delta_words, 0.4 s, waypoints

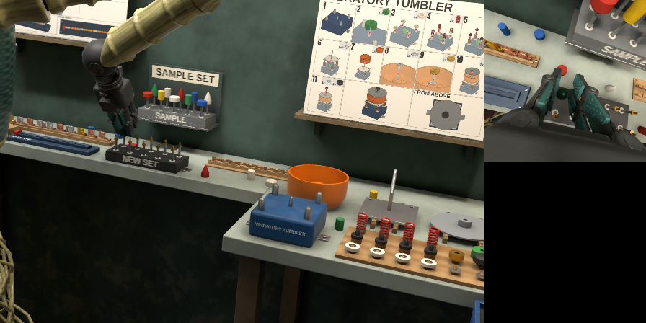R -270 435 1637, 19 82 54, 94 0 -33, 24. Camera 520, 2 30 95, 100 -8 0

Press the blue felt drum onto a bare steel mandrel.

R left 2 up 34 away 1
